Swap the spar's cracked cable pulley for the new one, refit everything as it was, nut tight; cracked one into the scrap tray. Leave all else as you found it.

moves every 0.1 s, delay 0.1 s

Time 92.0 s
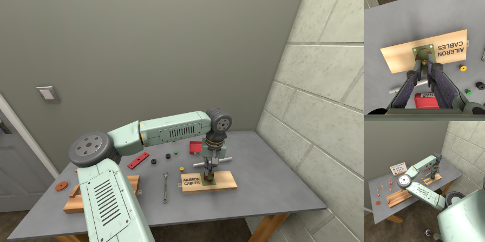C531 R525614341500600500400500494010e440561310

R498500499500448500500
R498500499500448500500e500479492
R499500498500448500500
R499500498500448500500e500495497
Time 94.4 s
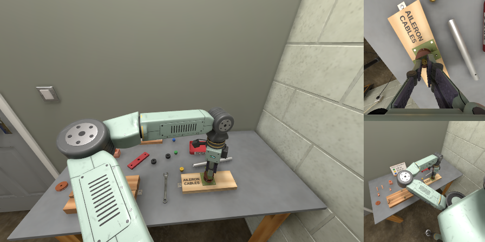C531 R526614340500600500517500598010e442551307

R500500501500487500500
hold
hold
R500500500500501500510
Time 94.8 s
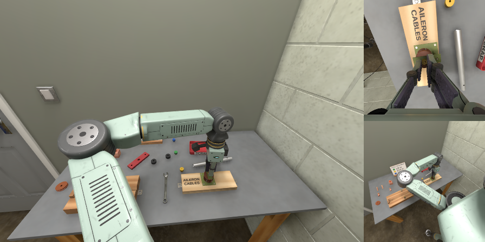C531 R526614340500600500506500600010e442551307

hold
hold
hold
R500500500500503500500
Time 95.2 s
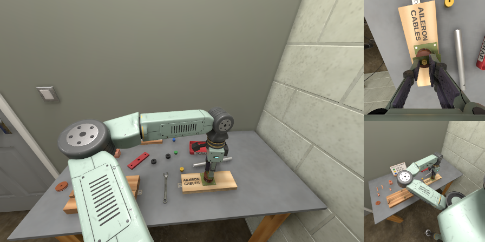C531 R526614340500600500507500600020e442551307

R499500499500521500500
R499500498500542500500
R499500498500552500500e497520506
R499500498500554500500
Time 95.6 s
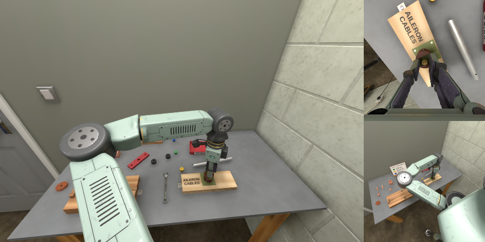C531 R526614339500600500552500585020e441556309

R498500498500555500500
R498500499500555500500
R498500500500555500500e499520505
R498500500500554500500
